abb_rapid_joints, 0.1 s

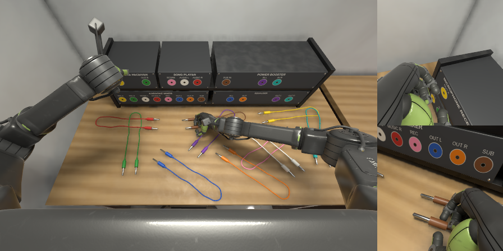R joints 51 36 -91 93 -158 27 -91, 468 -30 -3, -8 51 -85, 99 16 0, 10, tips 18 30 106, 18 64 108, 6 44 74, -10 40 66, -22 39 60. L joints 51 44 -50 124 -164 109 -33, 529 241 272, 71 -24 -66, -17 -97 17, 14, tips 17 -26 106, 18 -67 108, 6 -43 75, -10 -40 66, -21 -39 60. Torso joints 447. Base. Head 0 58. Camera 91 1 641, 52 0 -85, 0 -100 0
T_ROB_R: MoveAbsJ [50.6,36.4,-91.0,92.7,-157.5,27.1,-91.0], vmax, fine, tool0;
T_ROB_R: g_MoveTo 9.5;
T_ROB_R: Set_thumb [17.7,29.5,106.4];
T_ROB_R: Set_index [17.9,64.3,107.7];
T_ROB_R: Set_middle [6.2,43.8,74.0];
T_ROB_R: Set_ring [-10.2,40.0,66.2];
T_ROB_R: Set_little [-21.6,39.0,59.6];
T_ROB_L: MoveAbsJ [50.5,43.8,-50.4,123.7,-163.7,108.9,-33.4], vmax, fine, tool0;
T_ROB_L: g_MoveTo 14.4;
T_ROB_L: Set_thumb [16.8,-25.9,106.0];
T_ROB_L: Set_index [17.5,-67.0,107.6];
T_ROB_L: Set_middle [6.1,-43.4,74.6];
T_ROB_L: Set_ring [-10.0,-40.2,66.3];
T_ROB_L: Set_little [-21.3,-39.0,59.9];
Set_torso [446.6];
Set_base [0.0,0.0,0.0];
Set_head [0.1,58.3];

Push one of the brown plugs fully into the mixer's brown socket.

T_ROB_R: MoveAbsJ [50.5,36.3,-91.1,92.5,-157.5,27.0,-91.0], vmax, fine, tool0;
T_ROB_R: g_MoveTo 5.9;
T_ROB_R: Set_thumb [17.4,31.6,106.4];
T_ROB_R: Set_index [17.9,59.3,107.7];
T_ROB_R: Set_middle [6.0,43.2,74.9];
T_ROB_R: Set_ring [-10.2,40.1,66.6];
T_ROB_R: Set_little [-21.0,39.0,60.3];
T_ROB_L: g_MoveTo 14.6;
T_ROB_L: Set_thumb [16.8,-25.8,106.0];
T_ROB_L: Set_index [17.5,-67.1,107.6];
T_ROB_L: Set_middle [6.1,-43.4,75.1];
T_ROB_L: Set_ring [-9.3,-40.3,66.4];
T_ROB_L: Set_little [-20.6,-39.1,59.9];
